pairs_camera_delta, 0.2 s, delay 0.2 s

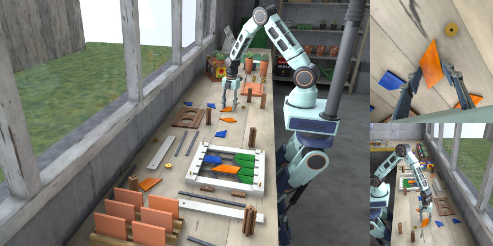R 277 -105 1802, -2 90 43, 81 27 -52, 56. Base. Camera 708, 1 -90 -43

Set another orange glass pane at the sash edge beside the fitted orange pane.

position x=+0 y=-4 z=-2 grip=-11
